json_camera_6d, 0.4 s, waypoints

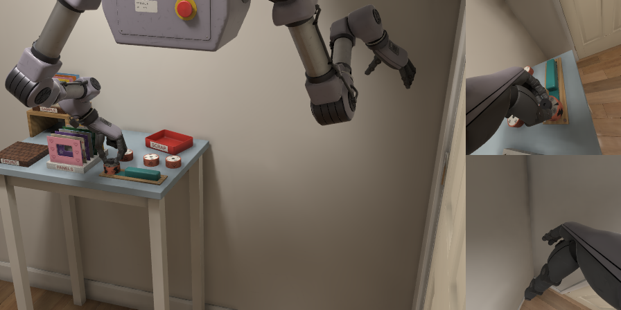R 460 -239 1735, -2 61 79, 98 17 -11, 96, tips 15 -12 123, 26 105 124, 5 106 125, -16 106 122, -40 102 103. L -389 13 1868, -2 92 39, -99 3 -11, 19, tips 15 -30 124, 22 -63 125, 5 -63 125, -12 -42 56, -28 -39 51. Base. Camera 816, 1 -92 -40
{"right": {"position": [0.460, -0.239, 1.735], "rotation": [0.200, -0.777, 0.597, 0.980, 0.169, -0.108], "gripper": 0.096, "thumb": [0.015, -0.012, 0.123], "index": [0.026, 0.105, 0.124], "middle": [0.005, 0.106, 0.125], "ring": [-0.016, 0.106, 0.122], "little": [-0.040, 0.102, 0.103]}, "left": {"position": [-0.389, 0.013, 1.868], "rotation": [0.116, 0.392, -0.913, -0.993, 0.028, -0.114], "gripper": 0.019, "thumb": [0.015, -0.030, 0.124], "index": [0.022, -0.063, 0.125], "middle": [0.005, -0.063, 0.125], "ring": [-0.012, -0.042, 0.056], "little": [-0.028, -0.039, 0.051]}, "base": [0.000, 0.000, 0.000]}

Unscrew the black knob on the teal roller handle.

{"right": {"position": [0.461, -0.238, 1.735], "rotation": [0.200, -0.777, 0.597, 0.980, 0.168, -0.110], "gripper": 0.096, "thumb": [0.015, -0.012, 0.123], "index": [0.026, 0.105, 0.124], "middle": [0.005, 0.106, 0.125], "ring": [-0.016, 0.106, 0.122], "little": [-0.040, 0.102, 0.103]}, "left": {"position": [-0.389, 0.013, 1.868], "rotation": [0.841, 0.222, -0.494, -0.541, 0.330, -0.773], "gripper": 0.005, "thumb": [0.017, -0.047, 0.119], "index": [0.021, -0.055, 0.122], "middle": [0.005, -0.056, 0.122], "ring": [-0.011, -0.041, 0.057], "little": [-0.027, -0.039, 0.052]}, "base": [0.000, 0.000, 0.000]}
